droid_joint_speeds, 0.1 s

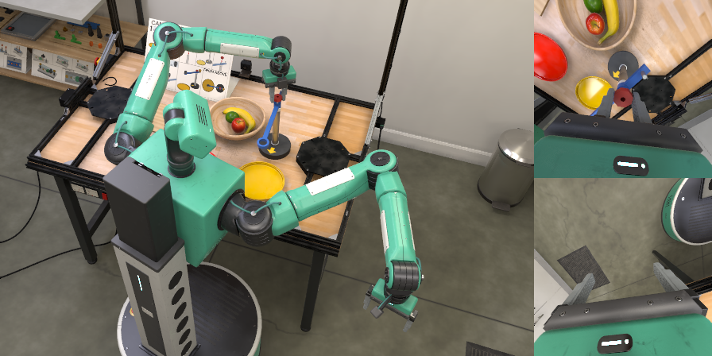R joints 105 32 74 116 75 92 30, 80 -683 185, 0 0 -100, 0 100 0, 110. L joints 120 15 -107 82 -60 87 112, 603 11 262, 0 0 -100, 77 -64 0, 32. Torso joints 479. Base. Camera -740 -764 1584, 57 34 -75, 55 -84 4

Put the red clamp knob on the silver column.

[0.00, -0.01, 0.00, 0.00, 0.00, 0.00, 0.00, 0.00, 0.02, -0.02, -0.09, 0.05, -0.02, -0.05, 0.42, 1.00, 0.000, 0.000, 0.000, 0.00]
